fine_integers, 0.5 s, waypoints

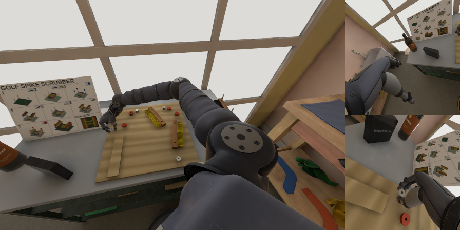R 655 -190 57, 0 0 -100, 73 68 0, 15, tips 14 31 125, 25 61 126, 6 61 125, -10 40 61, -21 39 55. L 402 304 461, 0 0 -100, -100 0 0, 96, tips 15 12 123, 21 -106 124, 4 -106 125, -13 -107 122, -28 -104 102. Base. Head -52 44. Camera 101 -64 606, 44 -57 -70, -79 -61 0
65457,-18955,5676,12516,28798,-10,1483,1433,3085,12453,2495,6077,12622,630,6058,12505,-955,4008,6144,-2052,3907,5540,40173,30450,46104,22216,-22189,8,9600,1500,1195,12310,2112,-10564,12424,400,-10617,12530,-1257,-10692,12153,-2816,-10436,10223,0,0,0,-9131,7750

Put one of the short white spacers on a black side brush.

57019,-27643,9054,12527,28829,6,38,1634,4578,12057,2195,5064,12318,620,5508,12310,-950,4000,5757,-2074,3963,5228,40074,30345,46168,22227,-22198,10,9600,1499,1195,12310,2112,-10563,12425,400,-10616,12531,-1257,-10692,12153,-2817,-10435,10223,0,0,-4,-9126,7752
